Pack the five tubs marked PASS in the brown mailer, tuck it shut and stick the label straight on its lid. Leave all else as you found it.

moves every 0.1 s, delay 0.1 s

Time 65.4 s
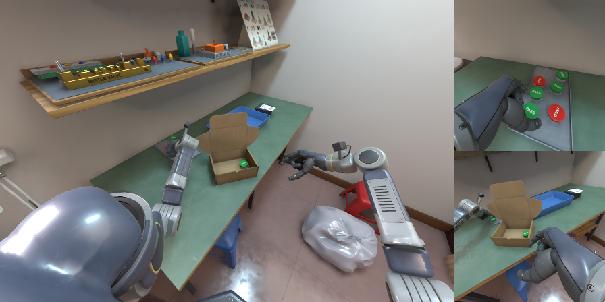C540 R556610350430570490486500599041t515508624i515585626m507543575r490540566l479539560e593605257 L431643415504578562600500493041t515491624i515415625m507456574r490460566l478461560e448626305 E531540

L499519497506500500500t500497500i500503500
L500518498503500500500t500495500i500504500m500500499r500500499l501500499
L501514498t500497500i500503500m500501500r500499500l501500500
L501506498t500495500i500504500m500500499l500500499e497500499
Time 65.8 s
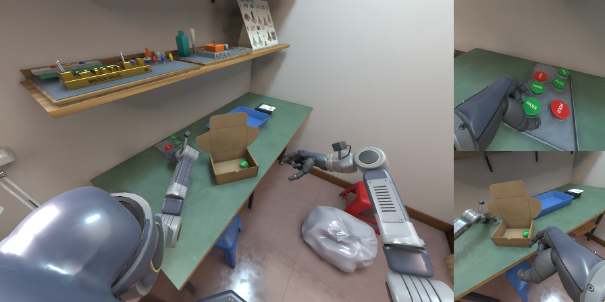C540 R556610350430570490486500599041t515508624i515585626m507543575r490540566l479539560e593605257 L430651414504575566600500493036t515488624i515418625m507456574r490460566l479461559e449629301 E531540

L500501498t500501500i499500500m500500501l500501500
Lt500501500i500499500
Lt500498500i500504500
Lt500496500
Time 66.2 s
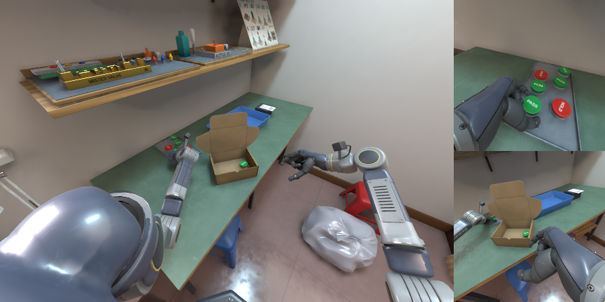C540 R556610350430570490486500599041t515508624i515585626m507543575r490540566l479539560e593605257 L430651414504575566600500493035t515488624i515419625m507456575r490459566l479461559e448629301 E531540

Ll500499500
Lt500496500i500505500
Lt500496500i500505500
Lt500496500i500504500r500501500
Lt500498500m500500499
Lt501492499i501508499m500500497r500500498l500500499
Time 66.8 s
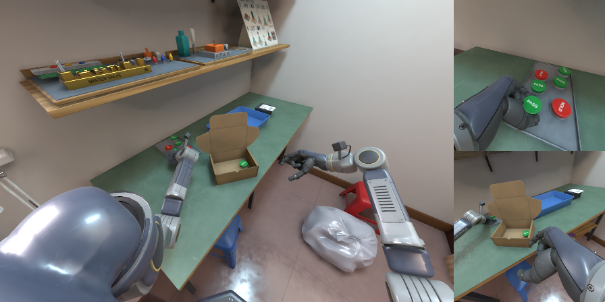C540 R556610350430570490486500599041t515508624i515585626m507543575r490540566l479539560e593605257 L430651414504575566600500493027t515483625i515426626m507456574r490460566l479461559e448629301 E531540

Lt501487497i502514497r500500497l501500497
Lt501485497i502514497m500500497
Lt501484497i502516497m500500497r500500497
Li501515497m500500497r500500497l500500498
Lm500500497l500500498
Lm500500497r500500497l500500498
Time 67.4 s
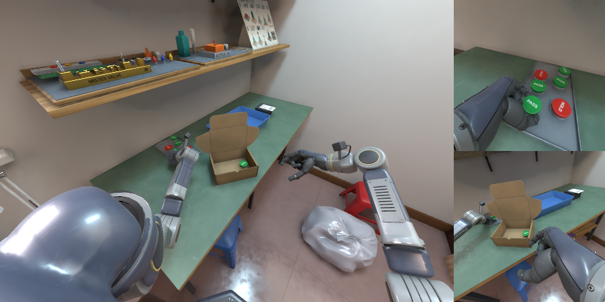C540 R556610350430570490486500599041t515508624i515585626m507543575r490540566l479539560e593605257 L430651414504575566600500493026t515482624i515427625m507456569r490460562l479460556e448629301 E531540

Lm500500497r500500497l500499498
L500496499
L500482499m500500497r500499497l500499498
L501468498
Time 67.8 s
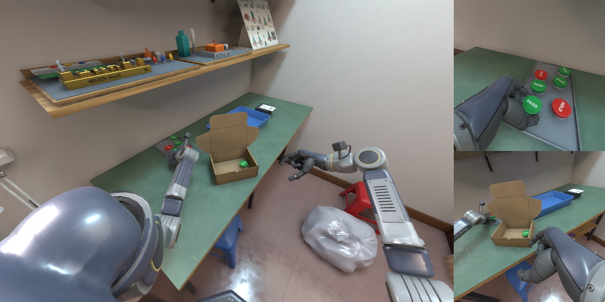C540 R556610350430570490486500599041t515508624i515585626m507543575r490540566l479539560e593605257 L430651414504575566600500493026t515482624i515427625m507456566r491460559l479460554e448629301 E531540

L506464494500502500500
L511467488499505500500m500499498r499499499l500499498
L521474477498509501500
L529480467498513502500
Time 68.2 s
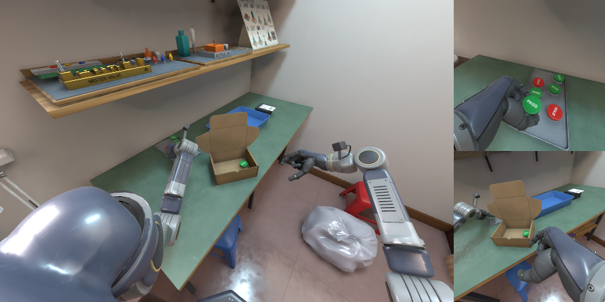C540 R556610350430570490486500599041t515508624i515585626m507543575r490540566l479539560e593605257 L434635410508575565599500488026t515482624i515427625m507455563r490459557l478459551e449629300 E531540

L534483462497515502500r500498499
L536483461497515502500e502509479
L538484463497516502500
L538486465496516502500
